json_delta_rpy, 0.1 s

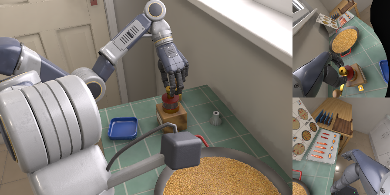R 458 -256 279, 25 18 -95, -2 -98 -19, 96, tips 15 -12 123, 21 106 124, 4 106 125, -13 107 122, -28 104 102. L 537 348 157, 0 1 -100, -41 91 0, 34, tips 15 -22 124, 24 -72 125, 6 -72 126, -10 -40 66, -21 -39 59. Base. Camera 481 -351 633, -3 81 -58, 100 -3 -8

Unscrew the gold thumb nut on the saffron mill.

{"left": {"rotation": {"roll": 0.1, "pitch": -0.1, "yaw": -6.8}, "grip": 0.26, "thumb": {"thumb_x": 0.0, "thumb_y": -2.0, "thumb_z": 0.0}, "index": {"index_x": 0.0, "index_y": 1.6, "index_z": 0.0}, "middle": {"middle_x": 0.0, "middle_y": 2.0, "middle_z": 0.0}}}
